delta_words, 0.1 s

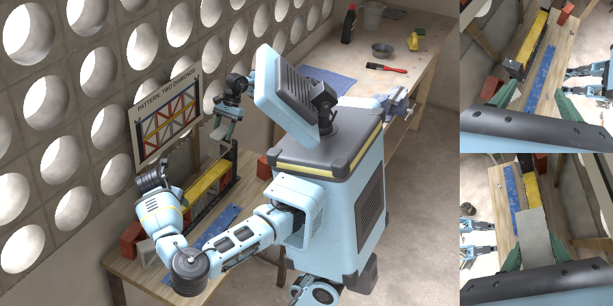R -19 1169 1591, -27 87 -41, -84 -1 54, 50. L -169 1140 1193, 22 82 53, 92 0 -38, 76. Base. Camera 1453, 1 62 78, 100 -1 0

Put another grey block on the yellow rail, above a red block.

R left 4 down 48 away 11 tipaway 0 close 10 L right 1 tipaway 0 B500500500
